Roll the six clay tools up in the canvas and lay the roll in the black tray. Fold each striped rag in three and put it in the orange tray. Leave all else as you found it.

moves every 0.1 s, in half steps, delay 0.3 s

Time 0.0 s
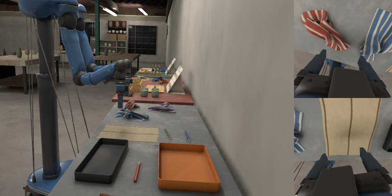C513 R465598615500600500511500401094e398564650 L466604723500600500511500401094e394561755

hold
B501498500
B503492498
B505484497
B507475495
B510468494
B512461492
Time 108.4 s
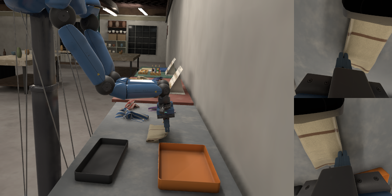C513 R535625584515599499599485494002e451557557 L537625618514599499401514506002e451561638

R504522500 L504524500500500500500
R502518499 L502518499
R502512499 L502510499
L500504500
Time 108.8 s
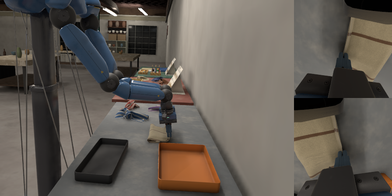C513 R538632584514599499599486494002e457553558 L540632618514599499401514506002e455559638

R500502500 L500502500
hold
hold
R502500499500500500517 L503500501500500500517
R504498500 L504498500
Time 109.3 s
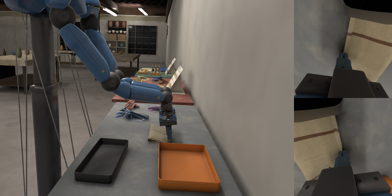C513 R538634584514599499599486494002e458552558 L540634617514599499401514506002e456558637

R507496501 L506496499
R509492500500500500519 L507492501500500500519
R506482499 L507482501
R502470499500500500508 L503470501500500500508
R497458504501500502500 L498458508
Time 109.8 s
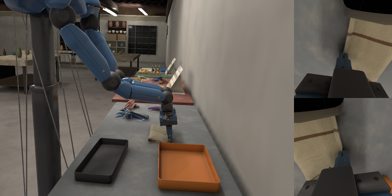C513 R539634584514599499599486494006e459552559 L541634617514599499401514506002e457558637

R491454509499500503515 L495452519500500500505
R480466518500500504500 L486460537
R469484526501500506516 L478474556500500500504
R466494530499500507500 L474486565
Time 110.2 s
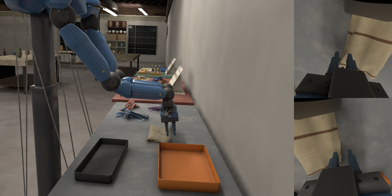C513 R540628584514599500599486494028e458552558 L542628618514599499401514506024e457558638

R465498531499500507515 L474488565500500500503
R464498529501500506500 L474488565
R464498527501500506509 L476488564
R466500526501500506500 L472486561
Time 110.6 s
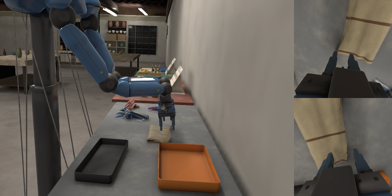C513 R534623589510600499599490494058e455554559 L538621629514599499401514506033e450562642

R470502524500500504505 L471484559
R472504520500500504500 L473484558
R476502518500500504503 L474486556
R479502516500500504500 L476488548
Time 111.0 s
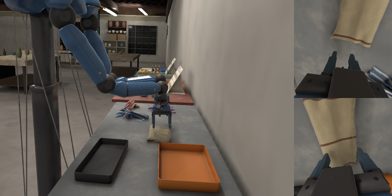C513 R526623595505600500600495494080e451556561 L532618643514599499401514506036e444564647

R482502512500500504500 L480490538
R486502508 L486492528
R490502508501500502500 L490494519
hold
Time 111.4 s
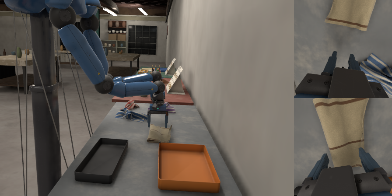C513 R521623599502600500600498494088e449556562 L526615655514599498401514506036e438566650

hold
L500500500
hold
hold
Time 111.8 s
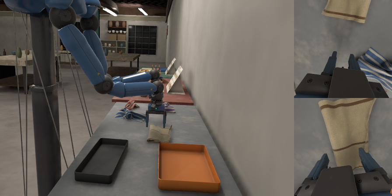C513 R518624601500600500600500494088e449557563 L524614660514599499401514506036e437567651

R498506501
R497512499
R497520499
R497526499
R498528501
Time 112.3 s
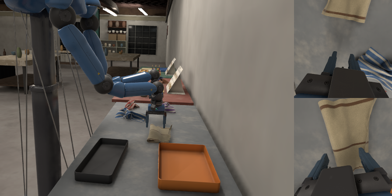C513 R518625601500600500600500494088e449557563 L524614660514599499401514506036e437567651

R496528502
R496524502
R498518501
R500514500
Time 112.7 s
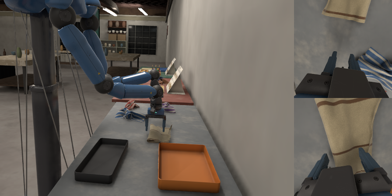C513 R518631601500600500600500494088e449556563 L524614660514599499401514506036e437567651

R500510500
hold
hold
R500500500500500500497
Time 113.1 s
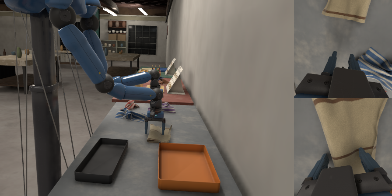C513 R518635601500600500600500494088e450556564 L524614660514599499401514506036e437567651

hold
hold
R498498501500500500497
hold
R500500500500500500497
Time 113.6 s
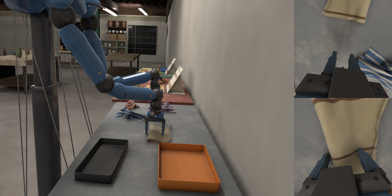C513 R518635601500600500600500494085e450556564 L524614660514599499401514506036e437567651

hold
hold
R499500498500500500497
hold
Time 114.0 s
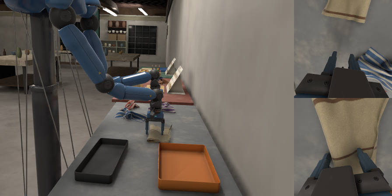C513 R518635601500600500600500494079e450556564 L524614660514599499401514506036e437567651

R500498500500500500497
hold
R500500500500500500497
R498500501
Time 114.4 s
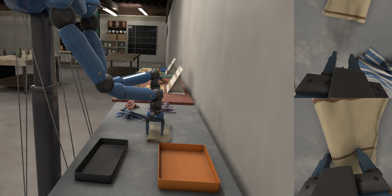C513 R517635601500600500600500494073e450556564 L524614660514599499401514506036e437567651

hold
hold
R500500500500500500497
hold
R500500500500500500497
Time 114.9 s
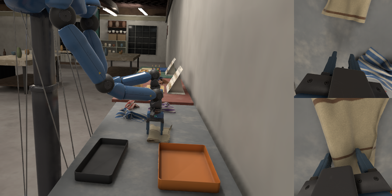C513 R517635601500600500600500494070e450556564 L524614660514599499401514506036e437567651

hold
R500498500500500500497
hold
R499500498500500500497
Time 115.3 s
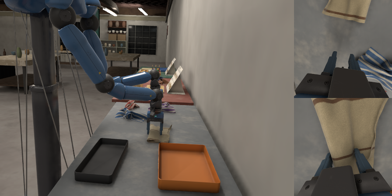C513 R517635601500600500600500494064e450556564 L524614660514599499401514506036e437567651

hold
R500500500500500500497
hold
hold
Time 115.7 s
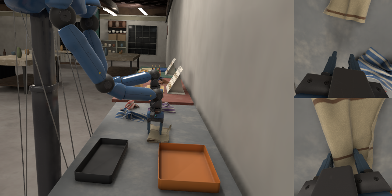C513 R517635601500600500600500494058e450556564 L524614660514599499401514506036e437567651

R500498500500500500497
hold
R500500500500500500497
hold
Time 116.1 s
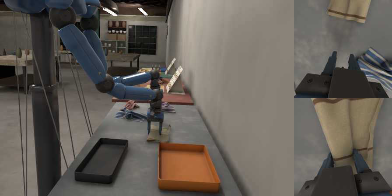C513 R518635601500600500600500494056e450556564 L524614660514599499401514506036e437567651

hold
hold
R500498500500500500497
hold
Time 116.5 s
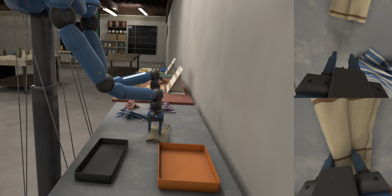C513 R518635601500600500600500494050e450556564 L524614660514599499401514506036e437567651

R498500501500500500497
hold
R499500498500500500497
hold
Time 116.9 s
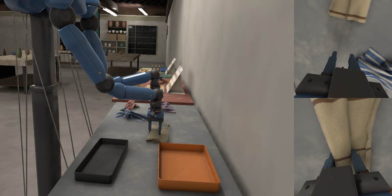C513 R518635601500600500600500494047e450555564 L524614660514599499401514506036e437567651

R500500500500500500497
hold
hold
hold
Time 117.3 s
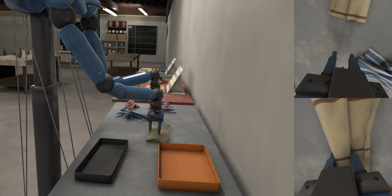C513 R517635601500600500600500494042e450556564 L524614660514599499401514506036e437567651

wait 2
R500492500
R500482500
R502472499500500500497
R503462501
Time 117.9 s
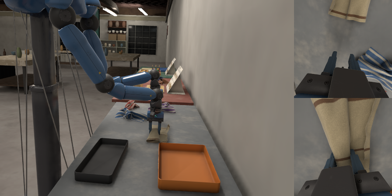C513 R518635601500600500600500494041e450556564 L524614660514599499401514506036e437567651

R503448501
R504440498
R502436495
R500436491500500500497
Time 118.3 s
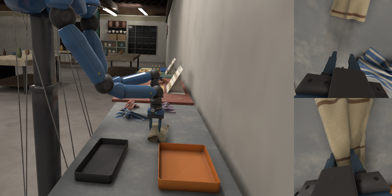C513 R518629601500600500600500494040e449556563 L524614660514599499401514506036e437567651

R494442481
R485450469500502500497
R486472475
R495492491500500500497
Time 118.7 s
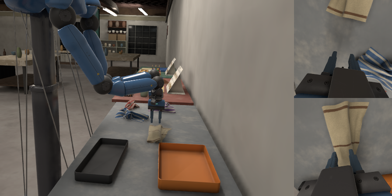C513 R518615600500600500600500494035e448557562 L524614660514599499401514506036e437567651

hold
R500500500500500500497
hold
R500500500500500500497 B500507500
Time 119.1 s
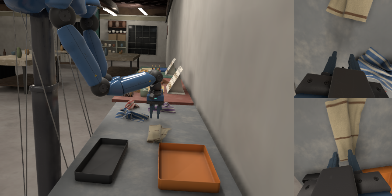C513 R516608596500600501600500494029e445559559 L524614660514599499401514506036e437567651

B499519500
R500500504500500500497 B497530500
B497537500
R497498511497500499497 B497537500
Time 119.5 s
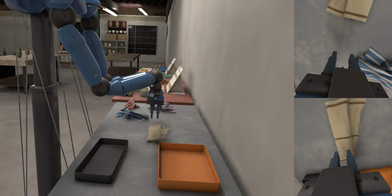C513 R516609596500600501600500494023e445559560 L524614661514599499401514506036e437567652

R498498505 B498530500
B499517500
hold
hold
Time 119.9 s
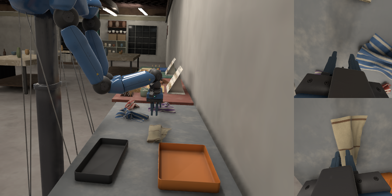C513 R516608612501600500600499494017e445559575 L523614676514599499401514506036e436567667

hold
hold
hold
hold
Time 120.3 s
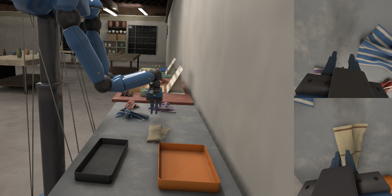C513 R516609616501600500600499494017e445559580 L524614680514599499401514506036e437567671

hold
hold
hold
hold
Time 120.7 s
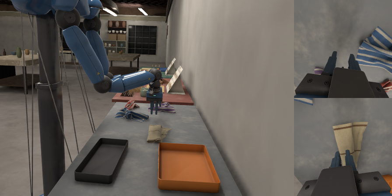C513 R516608616501600500600499494017e445559579 L523614680514599499401514506036e436567671

R503502494 L502500487
R508504489499500498503 L506502474
R513506479 L511504457499500503500
R517508468499500498504 L512506443500500504500
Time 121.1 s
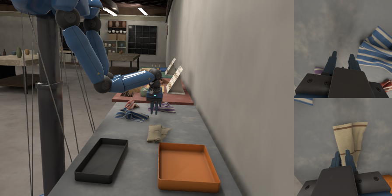C513 R516609615501600501600499494017e445559580 L524614680514599499401514506036e437567671

R518510463501500497500 L513506433502500504500
R518512463501500497504 L514504430502500504500
R518512463 L514504430500500504500
R519510464499500498500 L515506432500500504497
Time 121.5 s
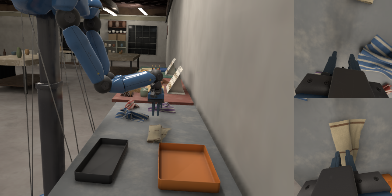C513 R519610611502600500600498494019e445559578 L525615671512599499401512506036e439566669

R520510466 L515506432499500503500
R519510464500500496504 L515504432499500503500
R518510463 L513506433500500504500
R518510463 L514504430500500504500
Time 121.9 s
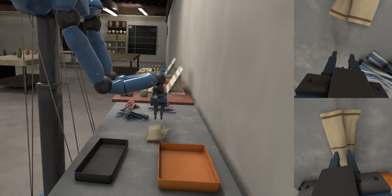C513 R523613603503600500600497494023e446559575 L529616655509600500401509506036e444564664

R519510464499500498500 L514504430499500503500
R520512466498500496504 L515508432499500503500
R518520470 L512514434500500504500
R517528477501500497500 L508520436498500505497
